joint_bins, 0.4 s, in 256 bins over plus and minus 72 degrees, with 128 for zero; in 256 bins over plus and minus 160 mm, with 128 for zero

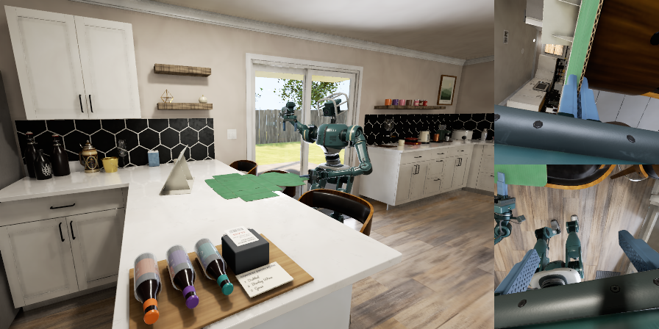R joints 154 48 -120 107 -46 100 -128, 348 -228 360, 0 0 -100, 0 -100 0, 110. L joints 35 32 -81 100 -64 -42 20, 503 11 1, 87 -49 -1, -1 0 -100, 2. Torso joints 452. Base. Camera 1991 1021 466, -66 -73 -20, -74 67 -1

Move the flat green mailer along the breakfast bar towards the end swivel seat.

128 128 128 128 128 128 128 255 139 134 127 140 172 129 103 0 128 128 128 128
